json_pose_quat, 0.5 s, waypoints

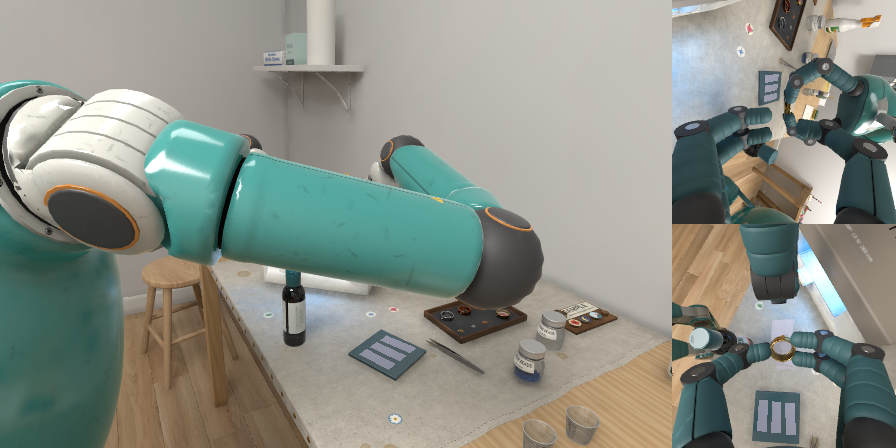R 482 -249 912, 14 55 -82, 97 -26 -1, 18, tips 0 -21 130, 12 14 130, -12 15 131. L 492 -213 939, -22 -79 -57, -15 -55 82, 23, tips 0 21 129, 12 -19 130, -12 -19 130. Base. Camera -203 -515 1226, 88 34 -33, 36 -93 1
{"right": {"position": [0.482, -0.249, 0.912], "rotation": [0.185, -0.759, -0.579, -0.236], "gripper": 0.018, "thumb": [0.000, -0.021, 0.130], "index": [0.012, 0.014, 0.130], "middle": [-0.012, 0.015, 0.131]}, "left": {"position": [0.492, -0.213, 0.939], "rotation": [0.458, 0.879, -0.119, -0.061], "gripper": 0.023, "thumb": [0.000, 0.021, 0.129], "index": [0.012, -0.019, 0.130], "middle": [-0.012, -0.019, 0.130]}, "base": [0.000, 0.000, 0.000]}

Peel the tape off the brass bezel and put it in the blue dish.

{"right": {"gripper": 0.003, "thumb": [0.000, -0.012, 0.125], "index": [0.012, 0.005, 0.125], "middle": [-0.012, 0.006, 0.126]}, "left": {"position": [0.487, -0.229, 0.927], "index": [0.012, -0.020, 0.130], "middle": [-0.012, -0.020, 0.130]}}
